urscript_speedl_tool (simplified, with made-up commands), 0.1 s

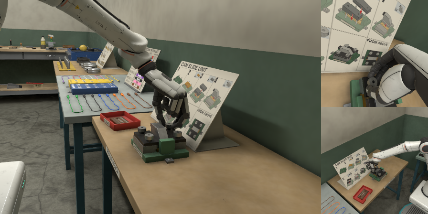R 43 307 923, -1 100 0, 98 1 -21, 18, tips 21 46 176, 33 85 178, 8 87 177, -15 61 79, -32 60 72. Base. Camera 389, 1 26 97, 100 -4 0

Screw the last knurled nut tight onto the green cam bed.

speedl(in_tool([0.000, 0.000, 0.000, 0.00, 0.00, 0.00]), a=5)
rq_move(250)
set_thumb([-0.009, 0.014, 0.000])
set_index([0.000, 0.000, 0.000])
set_middle([0.000, 0.000, 0.000])
set_ring([0.000, 0.000, 0.000])
set_little([0.000, 0.000, 0.000])
set_base([0.000, 0.000, 0.00])
